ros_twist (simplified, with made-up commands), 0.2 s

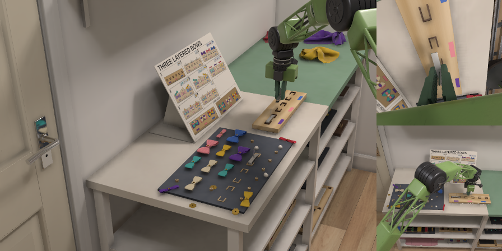R 982 -320 67, 0 1 -100, -90 -44 -1, 11. Base. Camera -326 1056 910, 72 -52 -45, -60 -80 -3

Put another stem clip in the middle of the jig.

twist: {linear: {x: 0.036, y: -0.063, z: -0.094}, angular: {x: 0.00, y: 0.00, z: 0.00}}
gripper: {position: 0.000}
cmd_vel: {linear: {x: 0.000, y: 0.000}, angular: {z: 0.00}}
